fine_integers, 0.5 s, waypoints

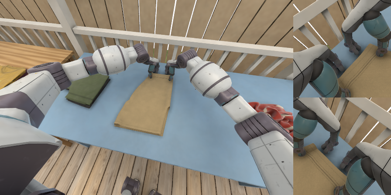R 837 104 823, -6 6 -100, 87 50 -2, 55, tips 21 20 153, 30 96 155, 6 96 155. L 813 221 822, -4 -7 -100, -98 18 2, 55, tips 21 -20 153, 30 -95 154, 6 -95 154. Base. Head 22 55. Camera 186 27 1421, 53 21 -82, 37 -93 0
83666,10357,82294,-15377,-26456,-299,5537,2058,1999,15288,2987,9573,15466,590,9579,15463,81260,22126,82178,19648,-23587,450,5482,2118,-2008,15303,2966,-9545,15436,574,-9514,15409,0,0,0,3826,9585

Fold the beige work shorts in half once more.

83350,10211,81964,-15379,-26466,-88,4555,2162,2483,15286,2987,9073,15466,591,9069,15456,80846,22222,81785,19599,-23515,177,4611,2114,-2487,15302,2966,-9145,15436,573,-9094,15396,8,15,3,3815,9586
